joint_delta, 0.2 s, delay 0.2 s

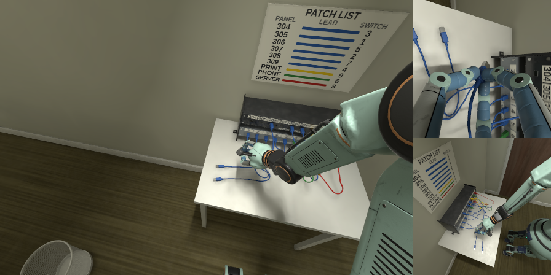R joints -8 23 133 -39 -32 72, 470 158 162, 57 43 -70, 80 -48 36, 7, tips 0 -12 147, 6 4 144, -11 10 147. Torso joints 266. Base. Camera 47 226 758, 61 13 -78, 21 -98 0

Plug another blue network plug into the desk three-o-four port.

R395514450985506294493t500513493i489494493m517486488 B500500500
